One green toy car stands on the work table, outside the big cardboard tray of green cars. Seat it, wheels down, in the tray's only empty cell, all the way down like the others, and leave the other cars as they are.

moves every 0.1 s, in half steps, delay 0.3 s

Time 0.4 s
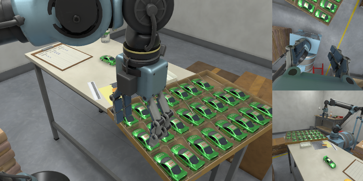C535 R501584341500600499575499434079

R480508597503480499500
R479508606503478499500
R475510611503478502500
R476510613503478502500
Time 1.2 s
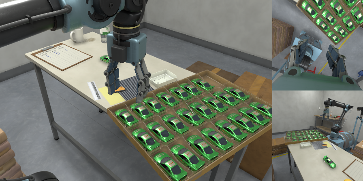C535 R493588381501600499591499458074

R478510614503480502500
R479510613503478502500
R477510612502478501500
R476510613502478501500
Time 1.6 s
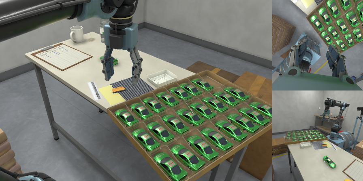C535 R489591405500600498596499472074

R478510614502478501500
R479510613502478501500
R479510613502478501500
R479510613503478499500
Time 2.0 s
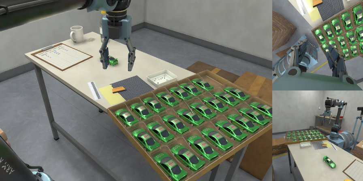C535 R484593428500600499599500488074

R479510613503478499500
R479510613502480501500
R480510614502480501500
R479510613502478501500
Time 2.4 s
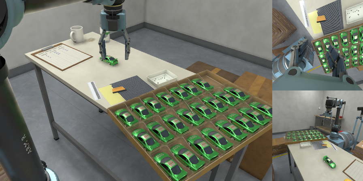C535 R479595452501600499600499504074

R479510613502478501500
R478512614502478501500
R480510614502478501500
R479510613502478501500
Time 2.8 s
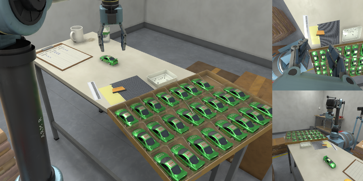C535 R474598476500600499598500519074

R479510613503480499500
R479512613503480499500
R479514613502478501500
R481518612502478501500
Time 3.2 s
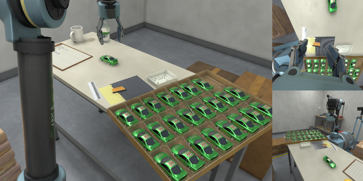C535 R470600497500600499595501533074

R481526609503478499500
R480538607503478499500
R482550601502478501500
R484566590502478501500
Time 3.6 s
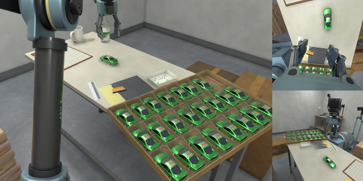C535 R465604523500600499587500548074

R487580575502480501500
R489592557503480499500
R494592539501480498500
R496580521500484500500
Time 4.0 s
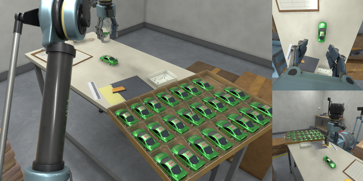C535 R461616543500600499579501562074

R499562509500488500500
R499538502502492501500
R498520499
hold
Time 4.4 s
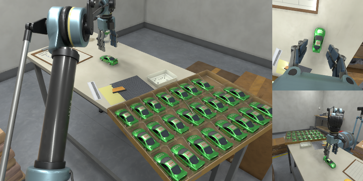C535 R460633551500600499571500571074

R498500499
hold
hold
hold
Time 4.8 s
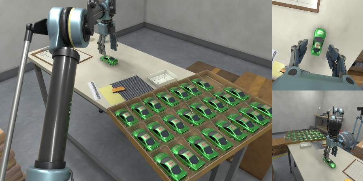C535 R460639551499600500568500573074

hold
hold
R498494499
R497494498
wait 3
R497512501
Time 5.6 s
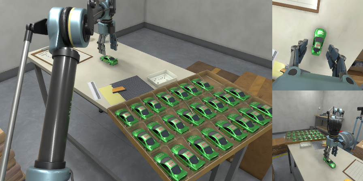C535 R460638551499600500568500573074

R496528502
R498542503499498497500
R497544501
R497534501
R498518499
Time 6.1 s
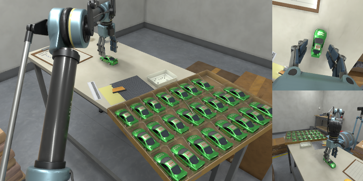C535 R459641551499600500568500573074

R498508499
hold
hold
R500496500500500500466
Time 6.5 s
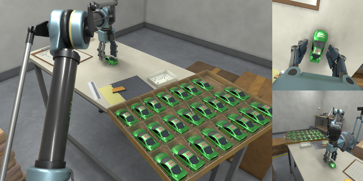C535 R459649552501600500568500574074

hold
hold
hold
hold
hold
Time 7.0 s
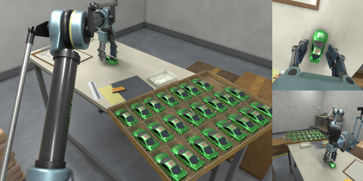C535 R459649552500600500568500574064

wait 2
R499488497
R502476497
R509456494500502500500
R522442488
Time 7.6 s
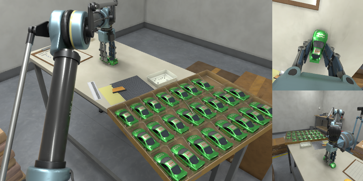C535 R459649552500600500568500574050

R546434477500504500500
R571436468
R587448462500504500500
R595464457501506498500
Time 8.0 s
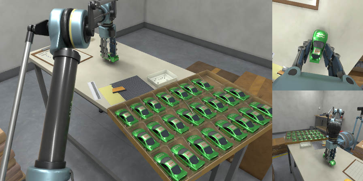C535 R462642551500600499568500573050

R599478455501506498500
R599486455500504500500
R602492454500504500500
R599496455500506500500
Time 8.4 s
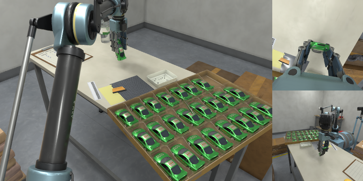C535 R479631543500600500571500571049

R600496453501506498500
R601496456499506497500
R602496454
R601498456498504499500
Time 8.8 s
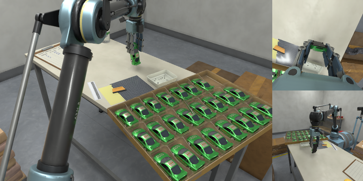C535 R501630534500600500573500568049

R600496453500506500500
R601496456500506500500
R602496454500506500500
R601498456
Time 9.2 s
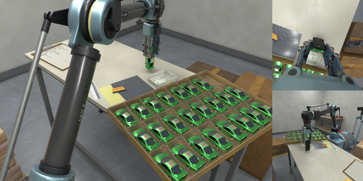C535 R522630525500600500575500566049

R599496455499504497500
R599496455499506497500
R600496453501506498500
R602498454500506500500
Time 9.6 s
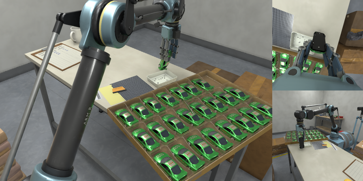C535 R544630516499600500578501563049

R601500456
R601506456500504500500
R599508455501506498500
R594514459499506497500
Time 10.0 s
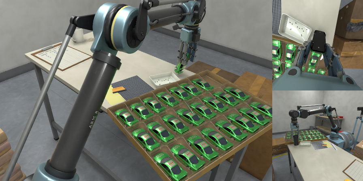C535 R566630507500600500580500559049

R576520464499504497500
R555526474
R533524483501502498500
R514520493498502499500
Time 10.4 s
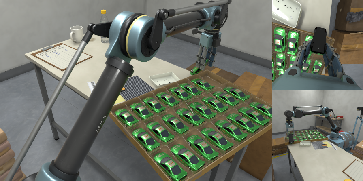C535 R587632498500600500582500557049

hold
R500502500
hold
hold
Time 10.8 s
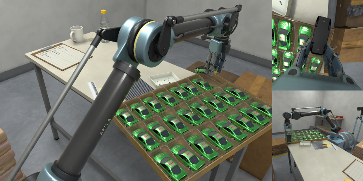C535 R595637494500600500583500555049

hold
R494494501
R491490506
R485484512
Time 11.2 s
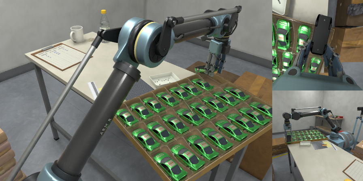C535 R595638494500600500583500555049

R478480515
R470474521
R463468528
R455462535
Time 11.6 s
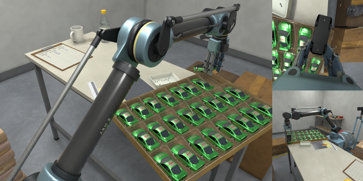C535 R593636496500600499583500555049

R449458538
R439458542
R435456544
R431458543502498501500
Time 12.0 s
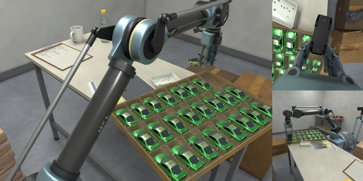C535 R585630502500600499583500555049

R429460542502494501500
R426464540502486501500
R423468538502480501500
R419472536500478500500
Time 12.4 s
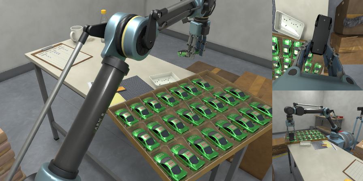C535 R571622512500600500583500556049

R418478537500478500500
R418484534502478501500
R416488533502478501500
R414492532502476501500
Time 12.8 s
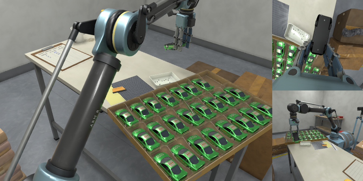C535 R555616520500600499574500567049

R414498530500476500500
R415506528500478500500
R416514529502478501500
R427526524502478501500
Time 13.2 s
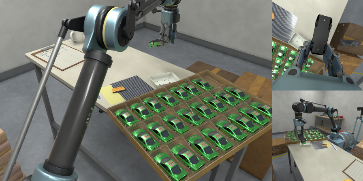C535 R537614527500600500562500579049

R439534520500478500500
R458538513500482500500
R474536507499486502500
R486526503501490503500
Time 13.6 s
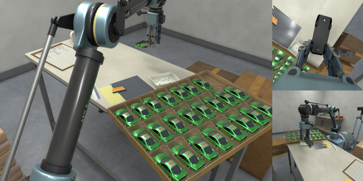C535 R523618532500600500550499587049

R492516502502494501500
hold
hold
hold
